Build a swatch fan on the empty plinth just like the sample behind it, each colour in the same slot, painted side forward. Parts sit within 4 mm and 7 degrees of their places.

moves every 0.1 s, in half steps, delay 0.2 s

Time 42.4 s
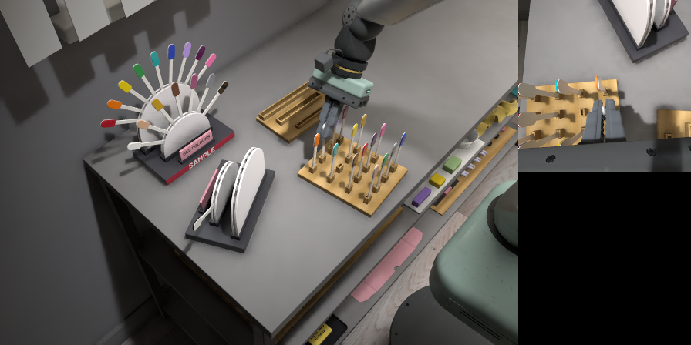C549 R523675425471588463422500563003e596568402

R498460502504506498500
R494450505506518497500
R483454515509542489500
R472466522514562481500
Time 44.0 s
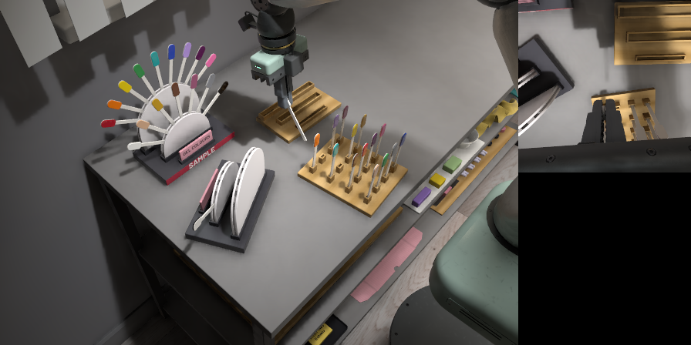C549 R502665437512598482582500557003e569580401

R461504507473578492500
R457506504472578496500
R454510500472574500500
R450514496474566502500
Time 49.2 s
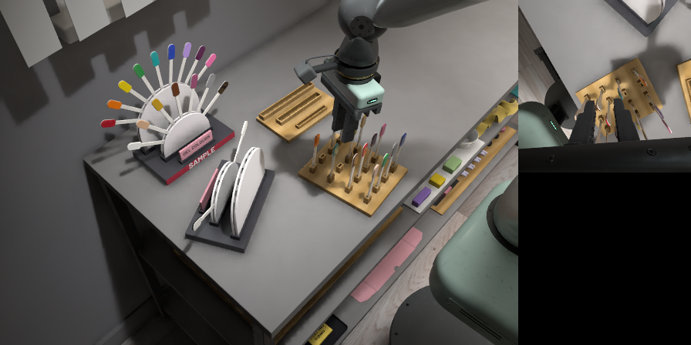C549 R535657403491599492437500578022e619563386

R552538478496468506500
R529536488498484502500
R510526495
R502514498
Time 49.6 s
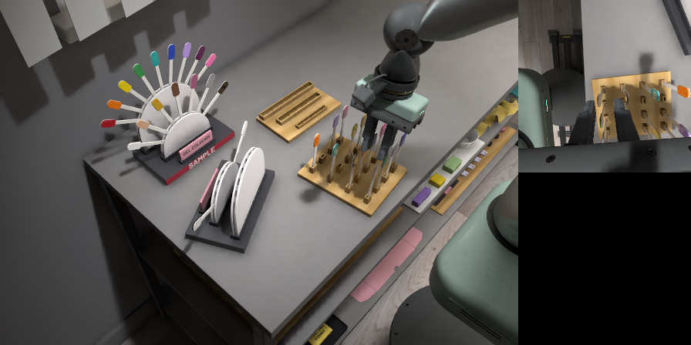C549 R544664399489598487422499562022e628563385

R500504500
hold
hold
R500510500
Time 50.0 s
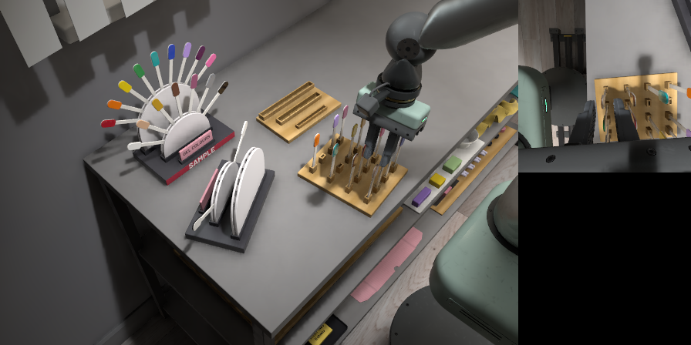C549 R544665399489598487422500562022e627563385

R498522500
R498536500500502498500
R500544500
R500538500
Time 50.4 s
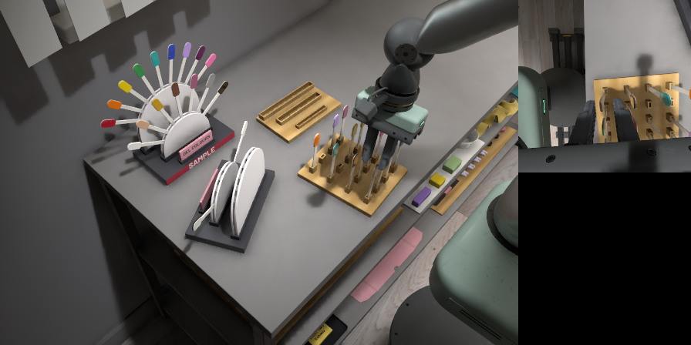C549 R544671399490599487422500563022e623563385

R502524502
R502510500
R500502500500500500478
R498500500
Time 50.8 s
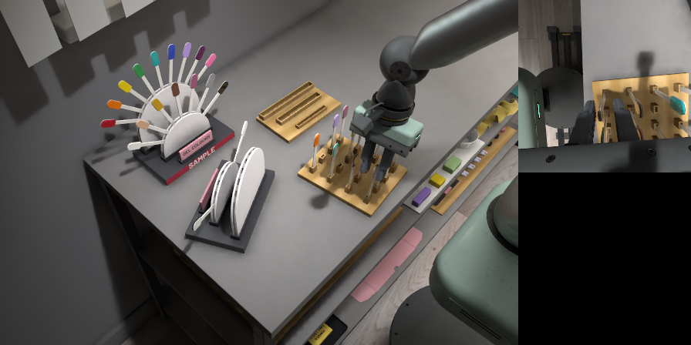C549 R544676399490599487422500563021e619563386

hold
hold
R500498500
R500488500
R500474500
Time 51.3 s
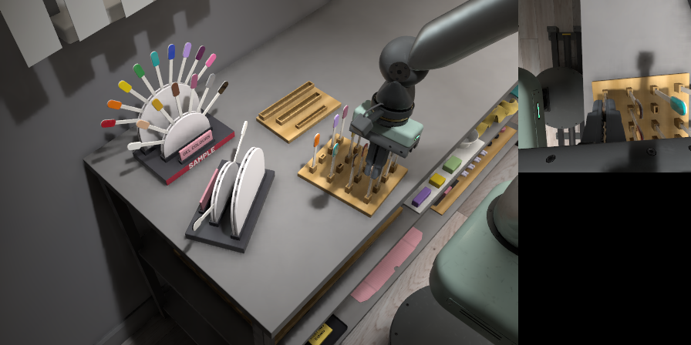C549 R544675399490599487422500563003e619563386

R500450500500504500500
R498426504502512498500
R491410509506536495500
R483406515509558489500
